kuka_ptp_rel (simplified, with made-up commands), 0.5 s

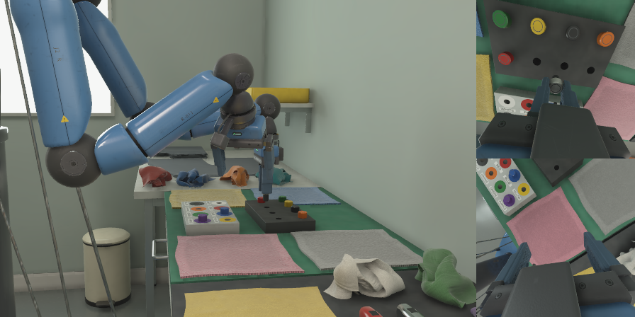R joints -4 0 125 26 -109 -49, 444 -99 1003, 20 42 -88, 90 -43 0, 94. L joints -3 21 82 0 -103 3, 561 190 898, 0 0 -100, 1 -100 0, 23. Torso joints 748. Base. Camera 246 -1070 1181, 18 97 -15, 98 -18 1

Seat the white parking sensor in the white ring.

R: PTP_REL {A1 0.09, A2 0.05, A3 -0.11, A4 0.05, A5 0.01, A6 -0.08}
L: PTP_REL {A1 7.71, A2 -9.52, A3 13.41, A4 -0.01, A5 -3.91, A6 -7.71}
L: GRIP(0.0)
